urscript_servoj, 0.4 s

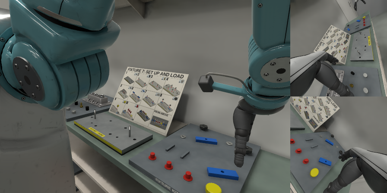R joints 21 147 -56 133 22 8 96, 311 -474 166, 0 0 -100, 100 0 0, 96, tips 15 -12 123, 21 106 124, 4 106 125. L joints 72 62 -33 91 98 -92 -31, 496 352 235, 0 0 -100, -54 84 0, 96, tips 15 12 123, 21 -106 124, 4 -106 125. Torso joints 292. Base. Camera -76 -456 355, 84 49 -25, 51 -86 4
servoj([0.3748, 2.5614, -0.9817, 2.3172, 0.3791, 0.1404, 1.6788]) # right
rq_move(0) # right
set_thumb([0.015, -0.012, 0.123]) # right
set_index([0.021, 0.106, 0.124]) # right
set_middle([0.004, 0.106, 0.125]) # right
servoj([1.2485, 1.0794, -0.5678, 1.5959, 1.7099, -1.6135, -0.5374]) # left
rq_move(0) # left
set_thumb([0.015, 0.012, 0.123]) # left
set_index([0.021, -0.106, 0.124]) # left
set_middle([0.004, -0.106, 0.125]) # left
set_torso([0.292])
set_base([0.000, 0.000, 0.0000])

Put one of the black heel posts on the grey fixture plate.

servoj([1.2489, 1.0788, -0.5683, 1.5958, 1.7089, -1.6133, -0.5372]) # left
rq_move(65) # left
set_index([0.016, -0.106, 0.124]) # left
set_middle([0.005, -0.045, 0.084]) # left
